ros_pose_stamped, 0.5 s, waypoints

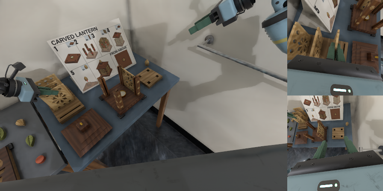R 605 -255 364, 45 55 -70, 76 -64 -1, 55. L 566 359 128, 43 -51 -74, -77 -64 0, 6. Base. Head -7 52. Camera 165 -9 552, 61 -7 -79, -12 -99 0
right_pose: {position: {x: 0.6051, y: -0.2554, z: 0.3643}, orientation: {x: -0.838, y: -0.387, z: -0.347, w: 0.167}}
right_gripper: {position: 0.0555}
left_pose: {position: {x: 0.5663, y: 0.3590, z: 0.1282}, orientation: {x: 0.844, y: -0.399, z: 0.324, w: 0.152}}
left_gripper: {position: 0.0058}
base: {forward: 0.0000, left: 0.0000, turn_left: 0.000}
head: {pan: -0.122, tilt: 0.908}

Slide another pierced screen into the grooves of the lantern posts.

right_pose: {position: {x: 0.6050, y: -0.2555, z: 0.3644}, orientation: {x: -0.838, y: -0.387, z: -0.347, w: 0.167}}
left_pose: {position: {x: 0.5664, y: 0.3407, z: 0.1757}, orientation: {x: 0.866, y: -0.349, z: 0.332, w: 0.132}}
left_gripper: {position: 0.0010}
base: {forward: 0.0000, left: 0.0001, turn_left: 0.000}
